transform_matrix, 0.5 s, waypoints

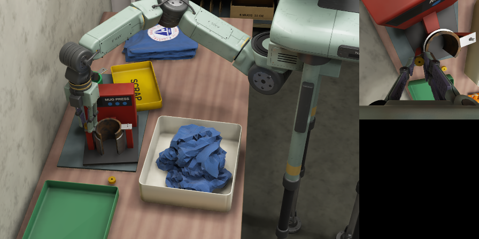R 717 289 129, 1 0 -100, -100 7 -1, 21. Base. Camera 31 1442 1354, 24 -69 -68, -95 -30 -2
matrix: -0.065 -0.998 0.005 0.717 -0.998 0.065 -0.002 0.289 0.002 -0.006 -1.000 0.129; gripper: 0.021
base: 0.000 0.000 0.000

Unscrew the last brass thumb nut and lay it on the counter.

matrix: 0.852 -0.524 0.001 0.716 -0.524 -0.852 0.001 0.289 0.000 -0.001 -1.000 0.129; gripper: 0.018
